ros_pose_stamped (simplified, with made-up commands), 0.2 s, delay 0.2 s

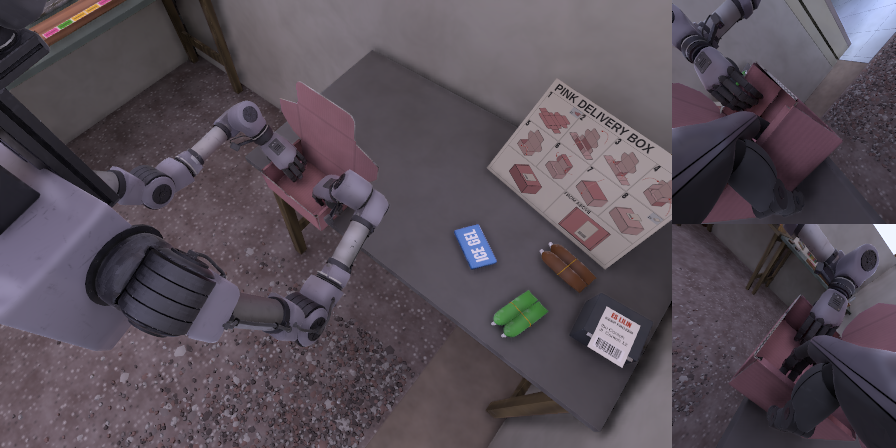R 476 -190 852, 10 -8 -99, 24 97 -5, 43, tips 15 22 123, 23 79 125, 5 80 125, -13 76 122, -34 77 109. L 542 8 820, 24 -4 -97, 28 96 3, 54, tips 15 -12 124, 24 -81 125, 5 -80 125, -13 -75 122, -34 -76 110. Base. Camera 27 -536 1810, 38 28 -88, 50 -86 -6
right_pose: {position: {x: 0.4757, y: -0.1897, z: 0.8519}, orientation: {x: 0.122, y: 0.990, z: -0.033, w: 0.055}}
right_gripper: {position: 0.0428}
right_thumb: {thumb_x: 0.0154, thumb_y: 0.0219, thumb_z: 0.1233}
right_index: {index_x: 0.0234, index_y: 0.0790, index_z: 0.1248}
right_middle: {middle_x: 0.0050, middle_y: 0.0803, middle_z: 0.1251}
right_ring: {ring_x: -0.0134, ring_y: 0.0764, ring_z: 0.1219}
right_little: {little_x: -0.0343, little_y: 0.0767, little_z: 0.1093}
left_pose: {position: {x: 0.5419, y: 0.0078, z: 0.8204}, orientation: {x: 0.141, y: 0.982, z: -0.002, w: 0.124}}
left_gripper: {position: 0.0538}
left_thumb: {thumb_x: 0.0147, thumb_y: -0.0118, thumb_z: 0.1241}
left_index: {index_x: 0.0236, index_y: -0.0807, index_z: 0.1248}
left_middle: {middle_x: 0.0050, middle_y: -0.0804, middle_z: 0.1250}
left_ring: {ring_x: -0.0132, ring_y: -0.0747, ring_z: 0.1217}
left_little: {little_x: -0.0340, little_y: -0.0756, little_z: 0.1097}
base: {forward: 0.0000, left: 0.0000, turn_left: 0.000}

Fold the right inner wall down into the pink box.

right_pose: {position: {x: 0.4802, y: -0.1960, z: 0.8404}, orientation: {x: 0.122, y: 0.991, z: -0.055, w: -0.003}}
right_gripper: {position: 0.0341}
right_thumb: {thumb_x: 0.0154, thumb_y: 0.0256, thumb_z: 0.1234}
right_index: {index_x: 0.0233, index_y: 0.0734, index_z: 0.1248}
right_middle: {middle_x: 0.0050, middle_y: 0.0770, middle_z: 0.1250}
right_ring: {ring_x: -0.0133, ring_y: 0.0723, ring_z: 0.1219}
right_little: {little_x: -0.0330, little_y: 0.0723, little_z: 0.1093}
left_pose: {position: {x: 0.5399, y: 0.0107, z: 0.8077}, orientation: {x: 0.140, y: 0.982, z: 0.016, w: 0.125}}
left_gripper: {position: 0.0530}
left_thumb: {thumb_x: 0.0148, thumb_y: -0.0124, thumb_z: 0.1242}
left_index: {index_x: 0.0235, index_y: -0.0794, index_z: 0.1257}
left_middle: {middle_x: 0.0050, middle_y: -0.0801, middle_z: 0.1250}
left_ring: {ring_x: -0.0136, ring_y: -0.0753, ring_z: 0.1217}
left_little: {little_x: -0.0338, little_y: -0.0758, little_z: 0.1097}
base: {forward: -0.0001, left: 0.0001, turn_left: 0.000}
